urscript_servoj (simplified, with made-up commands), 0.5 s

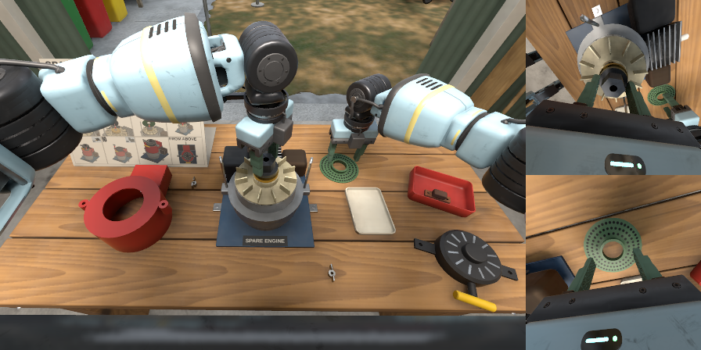R joints 104 25 -91 56 -95 80 -148, 638 -238 50, -1 -1 -100, -1 -100 1, 68. L joints 115 11 -86 87 90 -94 133, 492 -5 195, 0 0 -100, 84 -55 0, 47. Torso joints 425. Base. Head 0 52. Camera 180 0 546, 62 0 -79, 0 -100 0
right: servoj([1.8091, 0.4426, -1.5930, 0.9810, -1.6632, 1.3973, -2.5833])
right: rq_move(97)
left: servoj([2.0011, 0.1931, -1.4943, 1.5266, 1.5675, -1.6435, 2.3262])
left: rq_move(146)
set_torso([0.425])
set_base([0.000, 0.000, 0.0000])
set_head([0.0020, 0.9059])

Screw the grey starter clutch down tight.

right: servoj([1.8085, 0.4422, -1.5930, 0.9796, -1.6631, 1.3970, -2.5841])
left: servoj([1.9979, 0.1930, -1.4919, 1.5281, 1.5625, -1.6460, 2.8933])
left: rq_move(203)
